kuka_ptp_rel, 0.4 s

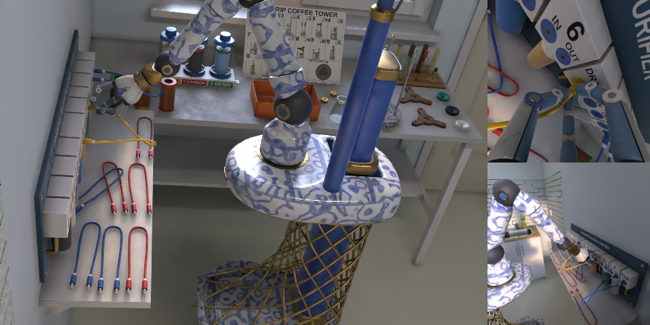R joints 44 28 28 123 -20 -15 57, 607 -131 189, 76 -1 -65, 32 -87 38, 9, tips 0 -9 146, 18 10 145, -6 3 145. Torso joints 561. Base. Camera 508 1518 1253, -17 -79 -59, -98 11 14

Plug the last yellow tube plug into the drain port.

PTP_REL {A1 -0.77, A2 -0.13, A3 -0.61, A4 -0.22, A5 0.45, A6 0.78, A7 -0.30}
GRIP(24.2)
SET_thumb({thumb_x 0.0, thumb_y -20.2, thumb_z 5.6})
SET_index({index_x 13.1, index_y 7.8, index_z 8.5})
SET_middle({middle_x -22.5, middle_y 13.0, middle_z 9.0})
